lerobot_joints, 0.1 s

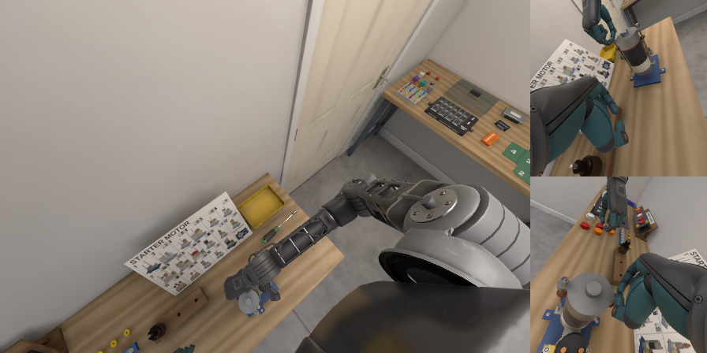R joints 15 31 -78 108 15 -43 15, 232 50 197, -6 4 -100, 43 90 1, 0, tips 16 36 106, 19 57 108, 7 44 64, -10 43 56. L joints -40 51 -7 107 -99 40 100, 221 311 172, 1 1 -100, -34 94 0, 6, tips 18 -32 106, 18 -62 108, 6 -44 74, -10 -40 65. Torso joints 744. Base. Camera 200 -46 1026, 28 -32 -90, -75 -66 0
{"right_j1.pos": 14.7, "right_j2.pos": 30.7, "right_j3.pos": -78.5, "right_j4.pos": 107.8, "right_j5.pos": 15.5, "right_j6.pos": -43.5, "right_j7.pos": 15.2, "right_grip.pos": 0, "right_thumb_x.pos": 16.2, "right_thumb_y.pos": 36.3, "right_thumb_z.pos": 106.2, "right_index_x.pos": 19.0, "right_index_y.pos": 56.6, "right_index_z.pos": 108.3, "right_middle_x.pos": 6.6, "right_middle_y.pos": 44.5, "right_middle_z.pos": 63.7, "right_ring_x.pos": -10.0, "right_ring_y.pos": 42.5, "right_ring_z.pos": 55.9, "left_j1.pos": -40.3, "left_j2.pos": 50.7, "left_j3.pos": -7.1, "left_j4.pos": 107.1, "left_j5.pos": -98.7, "left_j6.pos": 39.9, "left_j7.pos": 100.4, "left_grip.pos": 6, "left_thumb_x.pos": 18.0, "left_thumb_y.pos": -31.8, "left_thumb_z.pos": 106.4, "left_index_x.pos": 17.8, "left_index_y.pos": -62.3, "left_index_z.pos": 107.9, "left_middle_x.pos": 6.4, "left_middle_y.pos": -43.6, "left_middle_z.pos": 73.8, "left_ring_x.pos": -9.9, "left_ring_y.pos": -39.9, "left_ring_z.pos": 65.5, "t1.pos": 743.7, "forward.pos": 0.0, "left.pos": 0.0, "turn_left.pos": 0.0}

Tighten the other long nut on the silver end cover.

{"right_j1.pos": 9.3, "right_j2.pos": 29.8, "right_j3.pos": -74.7, "right_j4.pos": 108.6, "right_j5.pos": 7.4, "right_j6.pos": -46.0, "right_j7.pos": 22.3, "right_grip.pos": 0, "right_thumb_x.pos": 20.7, "right_thumb_y.pos": 58.7, "right_thumb_z.pos": 90.6, "right_index_x.pos": 23.7, "right_index_y.pos": 33.5, "right_index_z.pos": 90.1, "right_middle_x.pos": 6.6, "right_middle_y.pos": 44.5, "right_middle_z.pos": 63.6, "right_ring_x.pos": -9.9, "right_ring_y.pos": 42.2, "right_ring_z.pos": 56.4, "left_j1.pos": -40.3, "left_j2.pos": 50.7, "left_j3.pos": -7.1, "left_j4.pos": 107.2, "left_j5.pos": -98.8, "left_j6.pos": 39.9, "left_j7.pos": 100.4, "left_grip.pos": 6, "left_thumb_x.pos": 17.9, "left_thumb_y.pos": -31.7, "left_thumb_z.pos": 106.3, "left_index_x.pos": 17.8, "left_index_y.pos": -62.2, "left_index_z.pos": 107.8, "left_middle_x.pos": 6.4, "left_middle_y.pos": -43.0, "left_middle_z.pos": 73.8, "left_ring_x.pos": -9.9, "left_ring_y.pos": -39.9, "left_ring_z.pos": 65.6, "t1.pos": 743.6, "forward.pos": 0.0, "left.pos": -0.2, "turn_left.pos": 0.0}
